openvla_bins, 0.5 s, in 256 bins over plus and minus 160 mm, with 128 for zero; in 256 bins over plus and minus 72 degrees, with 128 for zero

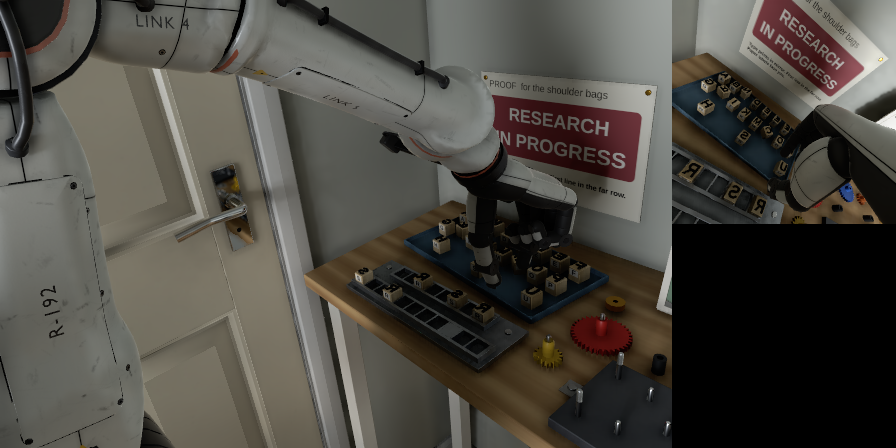R 247 59 739, 14 89 44, 82 -35 46, 24, tips 21 35 176, 21 98 178, 9 62 105, -14 57 94, -31 56 84. Camera 494, -15 -88 -45

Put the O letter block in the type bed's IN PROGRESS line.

171 113 160 128 128 128 45 128 128 128 128 128 128 128 128 128 128 128 128 128 128 128
